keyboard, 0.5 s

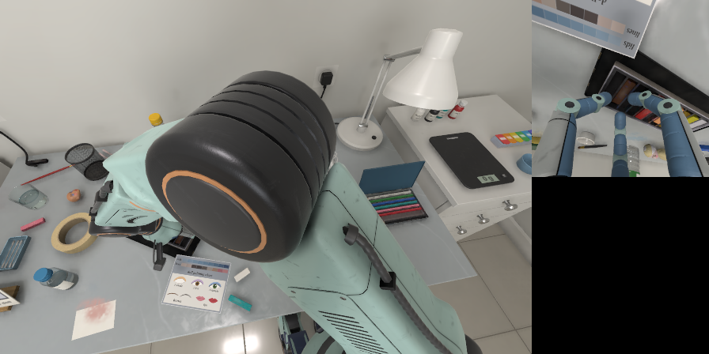R -237 604 234, 8 96 26, -94 -2 35, 29, tips 0 -23 146, 18 11 146, -19 11 147. Base. Head -10 56. Camera 635, 0 83 56, 100 0 0

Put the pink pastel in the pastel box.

> d34 r54 s22 z2 index -1 0 0
